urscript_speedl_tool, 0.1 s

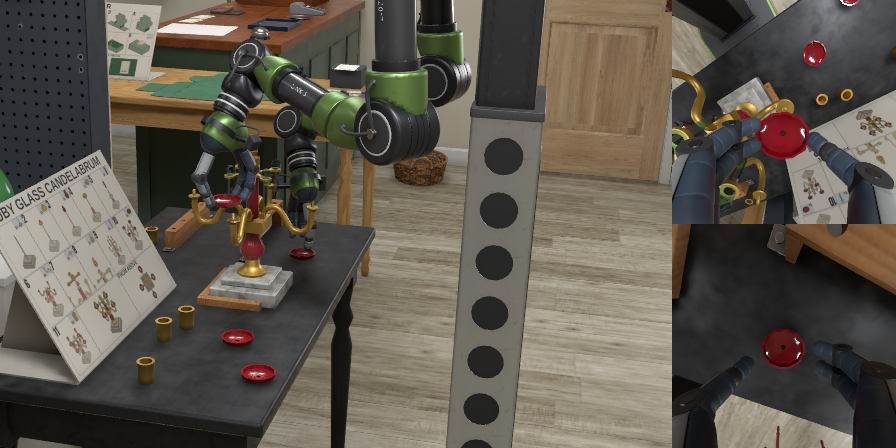R -47 704 2009, 0 100 0, -30 0 95, 63, tips 0 -41 146, 12 39 147, -12 39 147. L -179 524 1702, 1 100 3, -74 3 -68, 47, tips 0 32 145, 12 -32 146, -12 -31 147. Base. Camera 1491, 1 32 95, 100 -3 0

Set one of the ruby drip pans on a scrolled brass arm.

speedl(in_tool([0.000, 0.000, 0.000, 0.00, 0.00, 0.00]), a=5) # right
rq_move(128) # right
set_thumb([0.000, 0.000, 0.000]) # right
set_index([0.000, 0.000, 0.000]) # right
set_middle([0.000, 0.000, 0.000]) # right
speedl(in_tool([0.053, 0.001, 0.004, -0.04, -0.04, -0.02]), a=5) # left
rq_move(190) # left
set_thumb([0.000, 0.000, 0.000]) # left
set_index([0.000, 0.000, 0.000]) # left
set_middle([0.000, 0.000, 0.000]) # left
set_base([0.000, 0.000, 0.00])
